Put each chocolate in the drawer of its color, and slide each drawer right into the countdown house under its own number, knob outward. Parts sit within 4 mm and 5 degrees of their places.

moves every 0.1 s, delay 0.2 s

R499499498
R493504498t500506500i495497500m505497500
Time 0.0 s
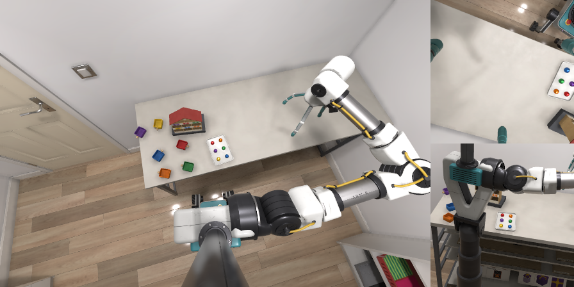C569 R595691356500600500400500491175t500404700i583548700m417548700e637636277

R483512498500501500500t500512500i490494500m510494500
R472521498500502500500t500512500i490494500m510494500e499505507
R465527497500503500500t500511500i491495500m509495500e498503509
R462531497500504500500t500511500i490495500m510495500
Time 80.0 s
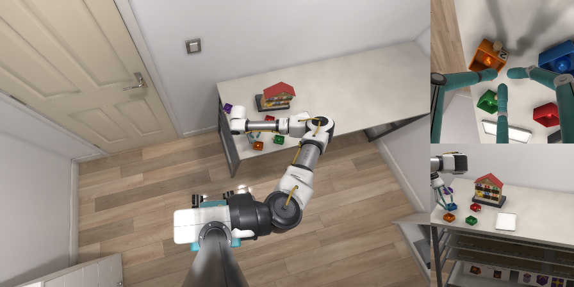C569 R561771363546589493516500599016t500486699i513507700m488508700e601670328

R504508498
R508517498
R510523497
R508521498e500508498
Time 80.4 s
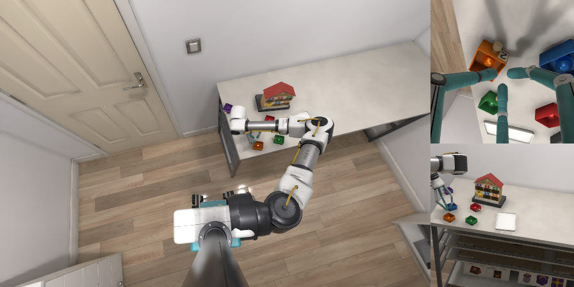C569 R561773363546588492517500599016t500486699i513507700m488508700e601670328

R505516498
R503511498
R501506499
hold
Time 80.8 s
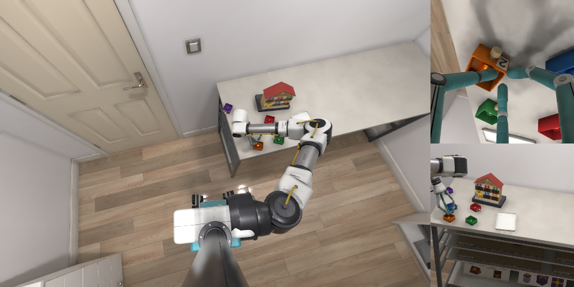C569 R564780363546588492516500599016t500486699i513507700m488508700e601673328

hold
Rt500502500i497498500m503498500
Rt500505500i495497500m505497500
hold
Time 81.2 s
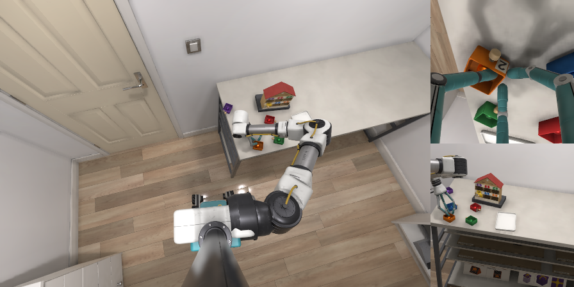C569 R565781363546588492516500599016t500486699i513507700m488508700e601674327

Rt500505500i495497500m505497500
Rt500505500i495497500m505497500
Rt500499500i499499500m505497500
Rt500504498i495496497m505496497
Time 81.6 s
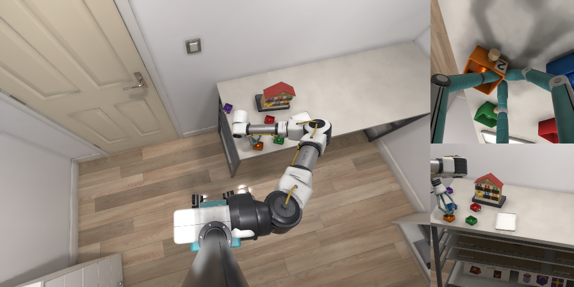C569 R565781363546588492516500599005t500491700i507504700m493505700e601674327

Rt500511495i487492493m511492493
Rt500517493i480489490m518489490
Rt500517493i480489490m519488490
Rt500515494
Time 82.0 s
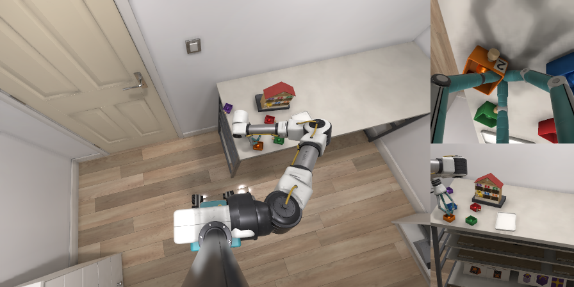C569 R565781363546588492516500599000t500491699i505503699m496503699e601674327

hold
hold
R502492500500494500500
R505485503500488499500
R511480507500481499500
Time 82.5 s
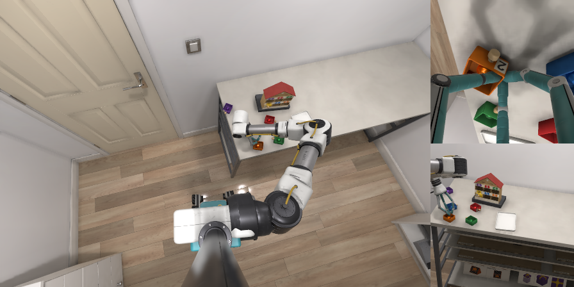C569 R565781363546588492516500599000t500492698i505503699m497503699e601674327

R515481511500478499500
R518484514500477499500
R519486516500478499500
R519489515500479499500e517487488
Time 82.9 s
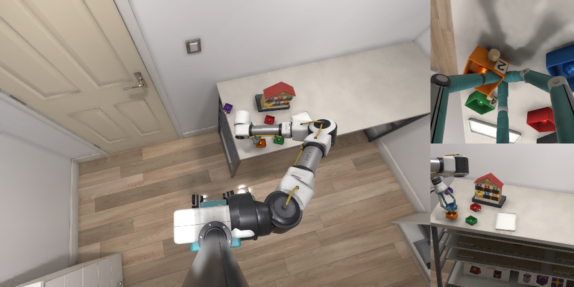C569 R568776366547588501498500600000t500492698i505503699m497503699e605671325

R519490516500480499500
R518492515500481499500
R518493515501482499500
R518494514501482499500
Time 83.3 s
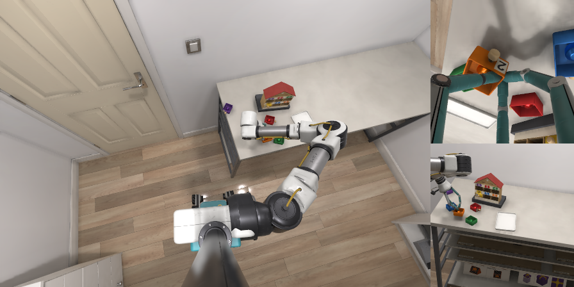C569 R575772372546588513473500596000t500492698i505503699m497503699e611666321

R518494514501483499500
R517494513501483498500
R517494513501484498500
R517495512501485498500
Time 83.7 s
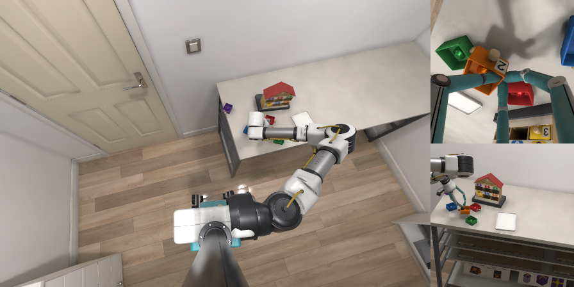C569 R581770379543587523453500588000t500492698i505503699m497503699e616664316

R516495513501485499500
R516496512501485499500
R515497512501486499500
R515498511502486499500e513501482
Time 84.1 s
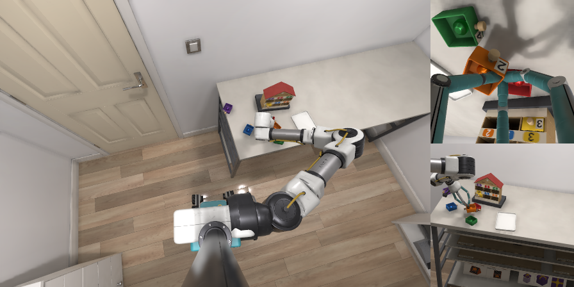C569 R587769384540586532437501578000t500492698i505503699m497503699e621662311

R514498511502487499500e513503481
R515498511502487499500
R515498511502487499500
R514498511502487499500
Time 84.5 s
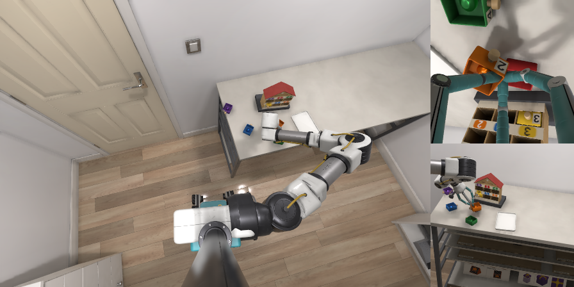C569 R592769389535585539425500566000t500492698i505503699m497503699e625662306

R513498510502488499500
R513498510502488499500
R513498510502488499500
R512498510502488499500
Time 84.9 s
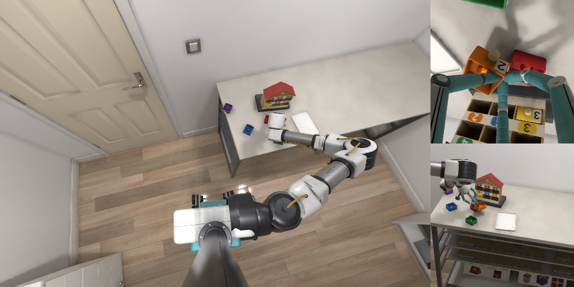C569 R596768394529584546416500554000t500492698i505503699m497503699e628662301

R512499510502489499500
R511499509501489499500
R511499509502489499500
R510499509502489499500
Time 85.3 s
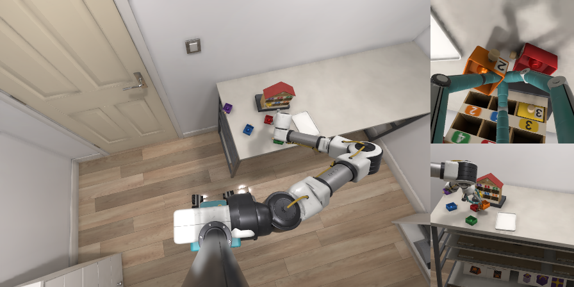C569 R601768398523583551409500541000t500492698i505503699m497503699e630662297

R510499509502490499500
R510499509502490499500
R509499510502490500500
R508499510502490500500
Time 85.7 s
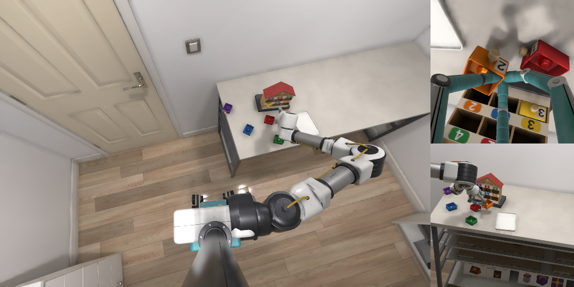C569 R604769402518582555404501529000t500492698i505503699m497503699e631661295

R507500510502490500500
R506500510502490499500
R506500510502490499500
R504500510502490499500
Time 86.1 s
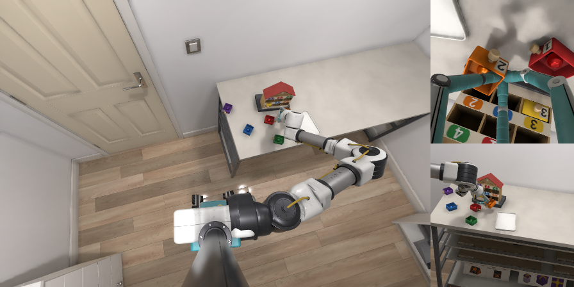C569 R607769406511581558402500518000t500492698i505503699m497503699e632661294

R503500509502491500500
R501500506502494500500
hold
hold
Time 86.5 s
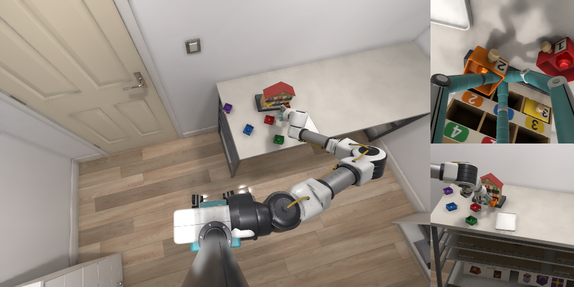C569 R608769410505579561400501506000t500492698i505503699m497503699e632661294

hold
R499498499500500500500
R499498501499498500500e499502502
R499498504497497501500e497501506
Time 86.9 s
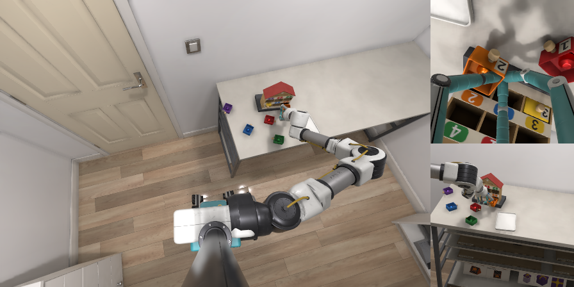C569 R609770411503579562400501504000t500492698i505503699m497503699e631662294

R499498506497497501500e497501505
R498498506e497502505
R497499504
R496500503
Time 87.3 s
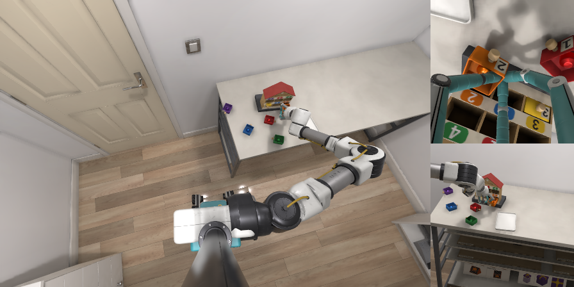C569 R608770412500580560400500501000t500492698i505503699m497503699e631662295

R495501502
R496500503499499500500
R499498503497498500500
R501495505494496500500
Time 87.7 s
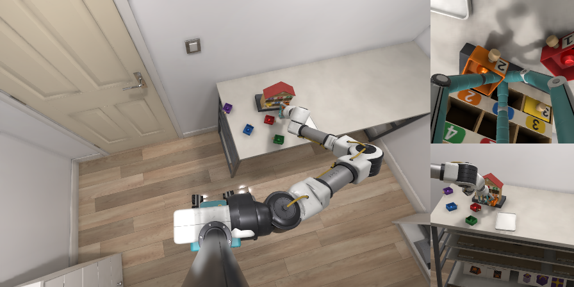C569 R607770414500580559400500500000t500492698i505503699m496503699e630663296

R501494505492495499500e493491513
R502492506491494499500e492493515
R502493505490494499500e491495515
R501493505491494499500e490495517
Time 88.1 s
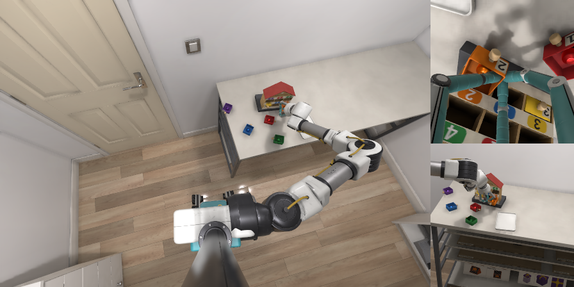C569 R608769416498584554400500496000t500492698i505503699m496503698e629660299

R499495505494495499500
R499496505496497499500
R499497505
R499497504
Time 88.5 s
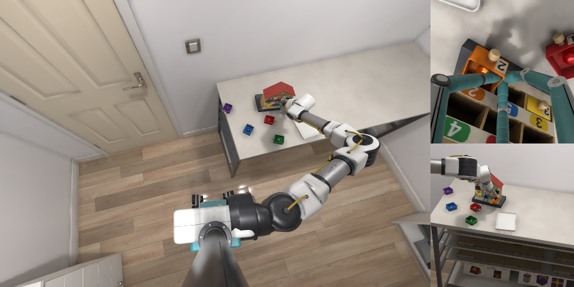C569 R608768417495589546401500489000t500492698i505503699m496503699e626658304

hold
hold
hold
hold
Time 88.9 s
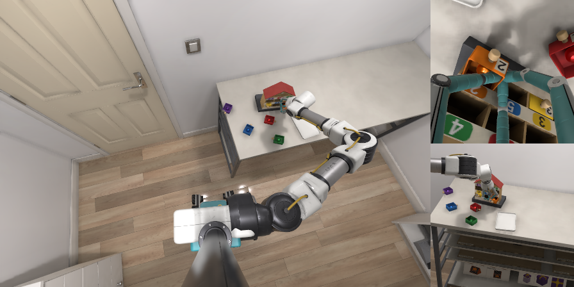C569 R609768419495590544401500488000t500492698i505503699m496503699e625658306

hold
R498498498
hold
R498498498
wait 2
Rt500511496i487492494m513492494
Rt500503499i496498498m504498498
Rt500499500i501500500m499500500
Rt500499500i501500500m499500500
Rt500498500i501500500m498500500
Rt500498500i502501500m498501500
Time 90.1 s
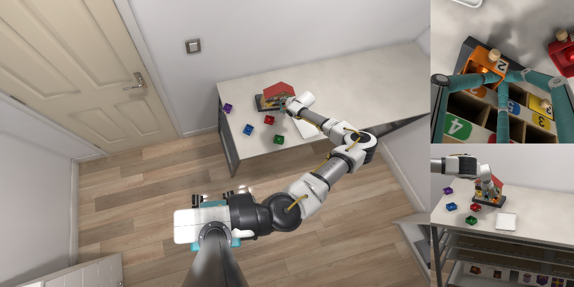C569 R608768419495590544401500488002t500491699i506504699m496504699e625658306

hold
hold
R498497498i502501500m497501500
R499492495i502501500m496501500
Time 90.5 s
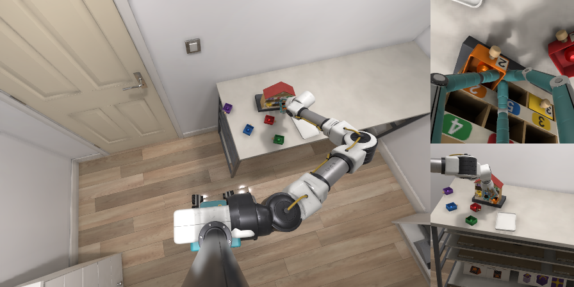C569 R608768419495590544401500488006t500489699i508505699m493505699e625658306

R500486491501499500500i503501500
R503484484504495498500t500499501
R506488477507491496500
R510499470509488494500
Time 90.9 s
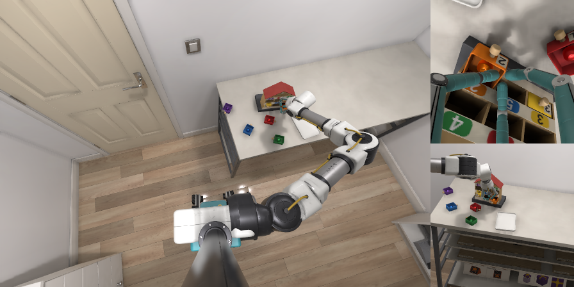C569 R608766417495590544401500488011t500488699i510506699m490506699e626657304

R512509468509487494500
R510518475509487495500
R506522486508488496500
R501518498506492497500
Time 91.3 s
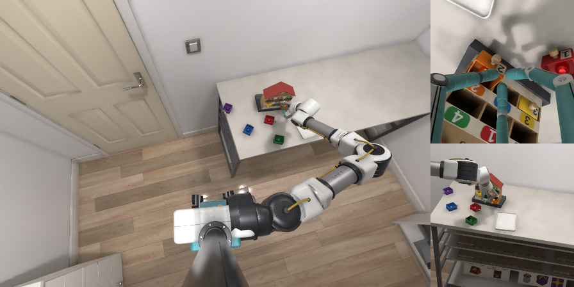C569 R612765410495586551403508477012t500487700i511506699m489506699e632658293

R498510508
R495502515
R496498519
R495497520
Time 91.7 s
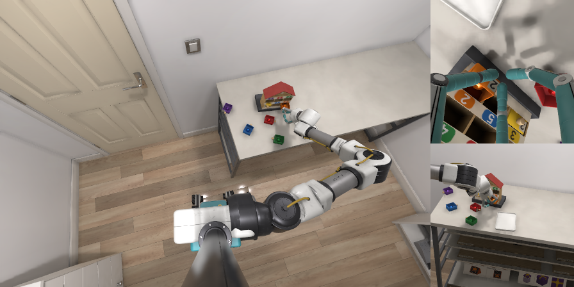C569 R613771408492582557407514467013t500487700i511506699m489506699e633661291

R496496519
R496497516
R497498512
R498499507
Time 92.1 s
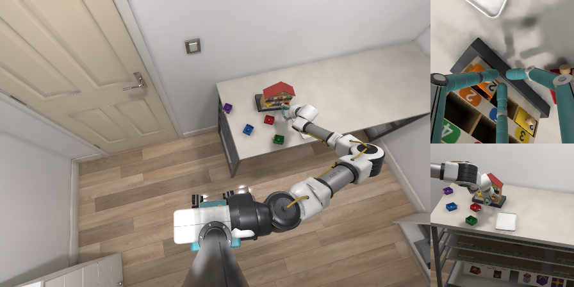C569 R612771415492582557407514467012t500487700i511506699m489506699e630662297

R498499503
hold
Rt500498500
Rt500497501
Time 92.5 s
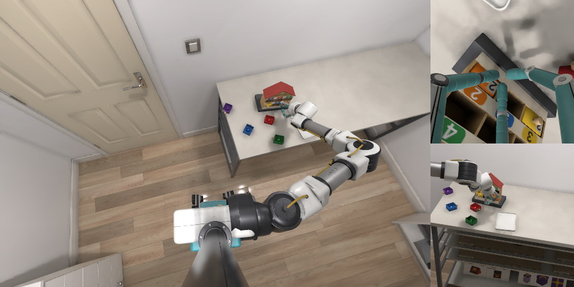C569 R612771419492582557407514467011t500489699i511506699m489506699e628662300

hold
Rt500496501
R497497500499500500500t500494501i501501500m498501500
R494495495495503503500
R488493488489507506500t500494501
R474491481482512509500t500495501
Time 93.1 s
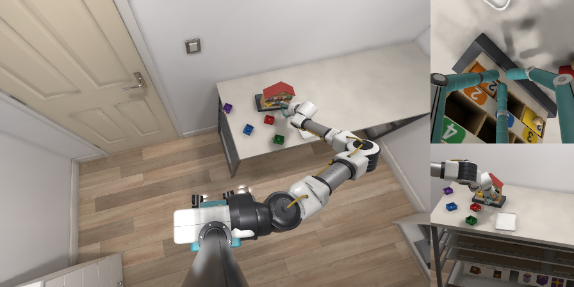C569 R612771419492582557406514467012t500488699i511507699m489506699e628662300

R459491476477515511500t500501500
R447491475474516511500t500503500
R442492475472517511500
R439492478472517509500
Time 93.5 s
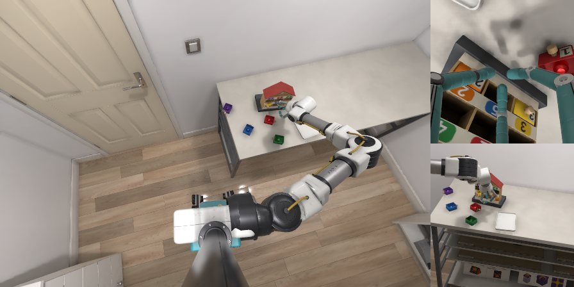C569 R605769413490590543403500478018t500482700i512507699m487507699e626657303

R438494479472518508500
R438495483472518506500
R439497486471519504500e454502546
R439498489470519503500e445506549
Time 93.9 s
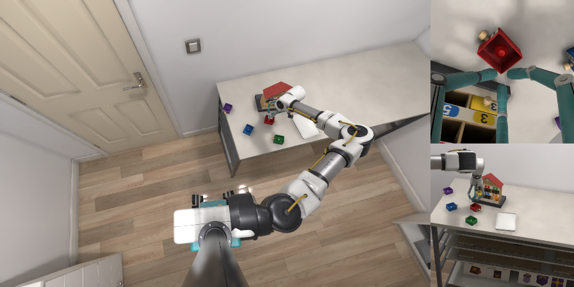C569 R585768404485598516401485501016t500485700i512507699m487507699e619655313

R441500492470519501500e437512549
R446503493471519500500e433521545
R454506493473517499500e432527538
R467507494477514499500
